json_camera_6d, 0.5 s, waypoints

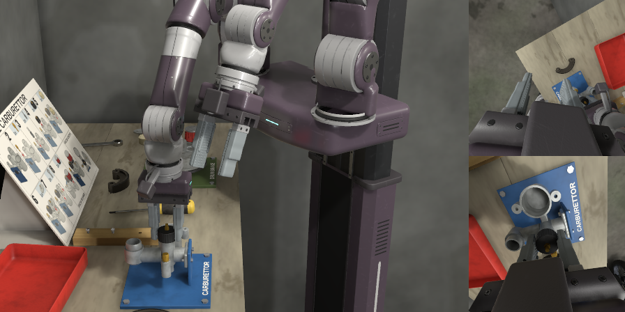R -131 148 1333, 0 92 39, 99 4 -9, 35. L -35 13 1085, -27 96 5, -78 -25 58, 49. Base. Camera 1583, 0 -92 -39
{"right": {"position": [-0.131, 0.148, 1.333], "rotation": [0.102, -0.387, 0.916, 0.995, 0.043, -0.093], "gripper": 0.035}, "left": {"position": [-0.035, 0.013, 1.085], "rotation": [-0.568, -0.112, -0.815, -0.778, -0.247, 0.577], "gripper": 0.049}, "base": [0.000, 0.000, 0.000]}

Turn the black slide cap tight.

{"right": {"position": [-0.131, 0.146, 1.332], "rotation": [0.101, -0.381, 0.919, 0.995, 0.042, -0.092], "gripper": 0.050}, "left": {"position": [-0.035, 0.013, 1.085], "rotation": [-0.569, -0.113, -0.815, -0.778, -0.246, 0.577], "gripper": 0.049}, "base": [0.000, 0.000, 0.000]}
